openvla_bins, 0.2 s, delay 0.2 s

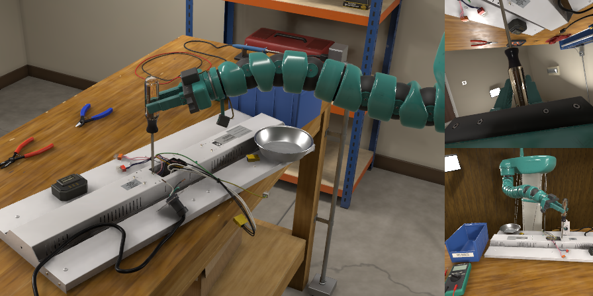R -148 -94 1349, -95 30 4, 12 49 -87, 25. Camera 808, 3 -87 -49

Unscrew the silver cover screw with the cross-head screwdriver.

132 129 127 131 108 123 1
